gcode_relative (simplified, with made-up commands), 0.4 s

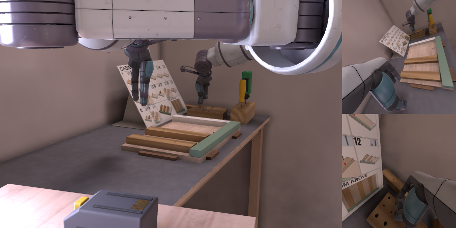R 988 -330 904, 0 0 -100, 69 -72 0, 2, tips 25 41 132, 27 72 133, 8 54 91. L 531 278 1064, 0 0 -100, -91 40 0, 60, tips 21 -18 154, 29 -98 155, 6 -98 154. Base. Camera -450 855 1259, 80 -56 -21, -57 -82 0

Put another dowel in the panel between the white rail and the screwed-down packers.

T1 G91 G1 X-0.2 Y0.5 Z-11.1 A0.0 B0.0 C0.0 S5.5
T1 M100 (thumb) -1.0 -6.8 3.7
T1 M100 (index) -2.3 10.7 4.4
T1 M100 (middle) 0.0 -0.1 4.8
T2 G91 G1 X0.0 Y0.0 Z0.0 A0.0 B0.0 C0.0 S59.4
